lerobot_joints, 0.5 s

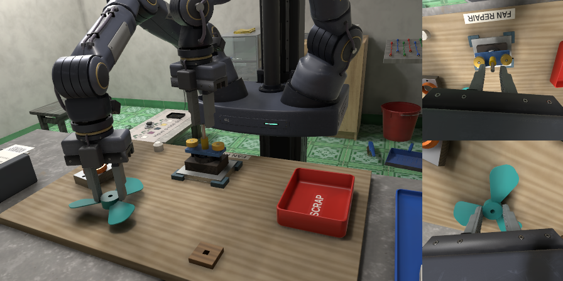R joints -9 66 2 48 -23 70 -5, 649 -109 57, 0 0 -100, -40 92 0, 37. L joints -31 41 -1 90 -19 60 31, 458 -1 143, 1 0 -100, 18 98 0, 27. Torso joints 540. Base. Camera 1042 336 386, -80 -44 -40, -44 89 -9
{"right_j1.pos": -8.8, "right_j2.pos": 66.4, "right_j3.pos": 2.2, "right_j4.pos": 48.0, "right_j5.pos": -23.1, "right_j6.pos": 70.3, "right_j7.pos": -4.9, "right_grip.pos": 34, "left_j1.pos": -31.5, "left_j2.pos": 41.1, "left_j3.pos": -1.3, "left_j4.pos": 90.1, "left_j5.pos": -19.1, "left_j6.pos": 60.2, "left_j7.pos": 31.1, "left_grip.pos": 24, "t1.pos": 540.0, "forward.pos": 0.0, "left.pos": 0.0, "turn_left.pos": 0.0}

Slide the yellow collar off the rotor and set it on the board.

{"right_j1.pos": -8.4, "right_j2.pos": 67.3, "right_j3.pos": 2.1, "right_j4.pos": 48.6, "right_j5.pos": -23.2, "right_j6.pos": 68.7, "right_j7.pos": -4.8, "right_grip.pos": 23, "left_j1.pos": -30.6, "left_j2.pos": 44.2, "left_j3.pos": -2.0, "left_j4.pos": 92.2, "left_j5.pos": -19.9, "left_j6.pos": 54.8, "left_j7.pos": 31.7, "left_grip.pos": 24, "t1.pos": 540.0, "forward.pos": -0.1, "left.pos": -0.1, "turn_left.pos": 0.0}
